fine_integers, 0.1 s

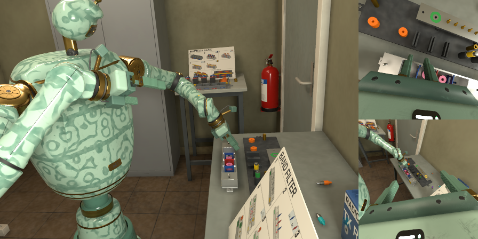R 377 -51 1277, 24 90 -36, 90 -8 43, 110. L 401 441 916, 46 27 -84, 51 -86 0, 29. Camera 879 -628 1469, -54 77 -34, 83 54 -10
37724,-5101,127670,-14288,-17620,-14256,11000,40054,44088,91600,-27796,-7607,-8136,2881

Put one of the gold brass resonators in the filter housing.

37746,-5082,127658,-14294,-17623,-14254,11000,41187,49342,91613,-26716,-8998,-8746,2881
